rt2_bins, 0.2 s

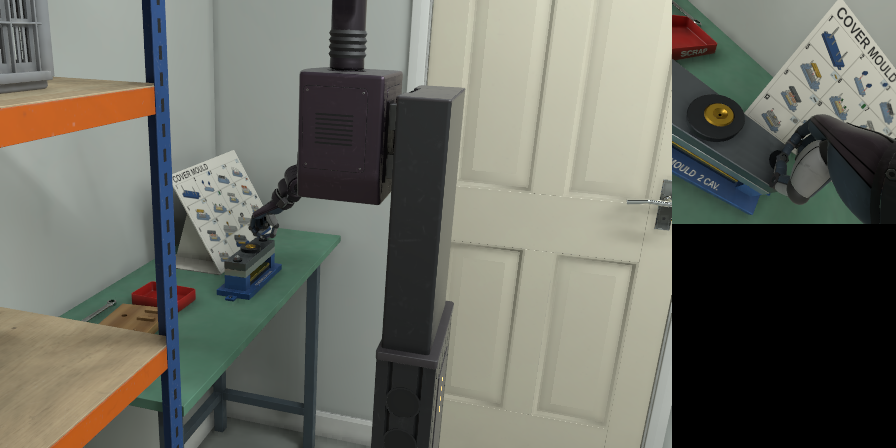R 393 -459 94, -1 0 -100, 100 -9 -1, 2, tips 15 28 89, 15 49 91, 5 37 53, -8 35 48, -18 35 43. Base. Camera -247 1107 663, 25 -92 -30, -96 -28 4

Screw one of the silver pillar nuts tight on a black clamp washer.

0 127 128 129 128 126 106 255 128 128 128 128 128 128 128 128 128 128 128 128 128 128 128 128 128 128
